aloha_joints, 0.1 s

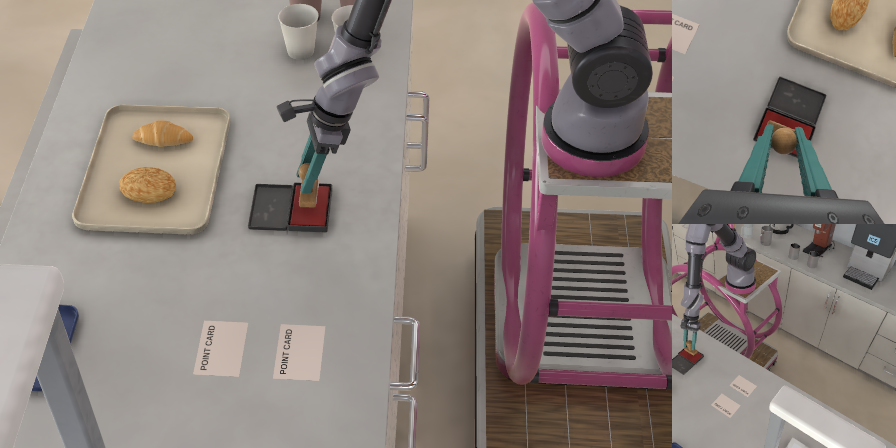R joints 89 32 7 129 -39 -1 -151, 295 -599 86, 10 -32 -94, -96 -28 -1, 30. Camera 1690 -385 1484, -68 -8 -73, -8 100 -3
[1.550, 0.558, 0.114, 2.255, -0.678, -0.010, -2.636, 0.37]

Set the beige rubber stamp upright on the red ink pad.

[1.542, 0.570, 0.091, 2.258, -0.678, -0.032, -2.632, 0.00]
